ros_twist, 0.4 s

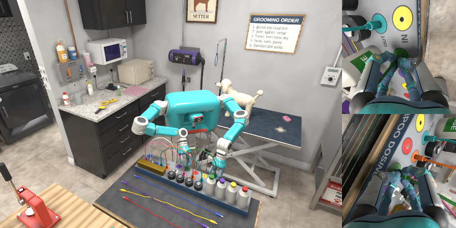R 471 -164 980, 68 0 -73, 52 -70 49, 6, tips 0 -5 122, 16 0 122, 0 14 122, -5 0 123. L 611 -19 983, 28 -28 -92, -95 5 -30, 3, tips 0 4 121, 16 0 121, 0 -12 121, -4 0 123. Base. Camera 1434 -457 1923, -86 17 -48, 20 98 -1

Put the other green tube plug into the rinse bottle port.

right_twist: {linear: {x: 0.000, y: 0.000, z: 0.000}, angular: {x: 0.00, y: 0.00, z: 0.00}}
right_gripper: {position: 0.000}
right_thumb: {thumb_x: 0.000, thumb_y: 0.000, thumb_z: 0.000}
right_index: {index_x: 0.000, index_y: 0.000, index_z: 0.000}
right_middle: {middle_x: 0.000, middle_y: 0.000, middle_z: 0.000}
right_ring: {ring_x: 0.000, ring_y: 0.000, ring_z: 0.000}
left_twist: {linear: {x: 0.000, y: 0.000, z: -0.013}, angular: {x: 0.01, y: 0.00, z: 0.00}}
left_gripper: {position: 0.000}
left_thumb: {thumb_x: 0.000, thumb_y: 0.000, thumb_z: 0.000}
left_index: {index_x: 0.000, index_y: 0.000, index_z: 0.000}
left_middle: {middle_x: 0.000, middle_y: 0.000, middle_z: 0.002}
left_ring: {ring_x: 0.000, ring_y: 0.000, ring_z: 0.000}
cmd_vel: {linear: {x: 0.000, y: 0.000}, angular: {z: 0.000}}
